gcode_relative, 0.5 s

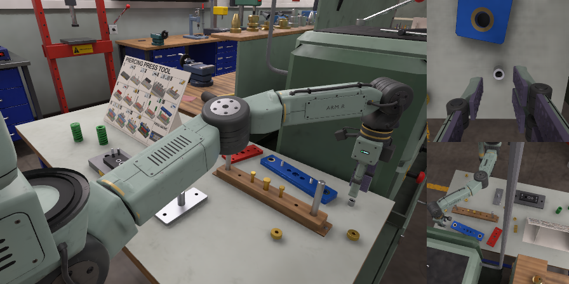R 867 -205 63, 0 0 -100, 100 -1 0, 32. Base. Camera 199 -308 485, 65 60 -47, 68 -73 2

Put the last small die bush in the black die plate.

G91 G1 X0.8 Y0.6 Z-23.2
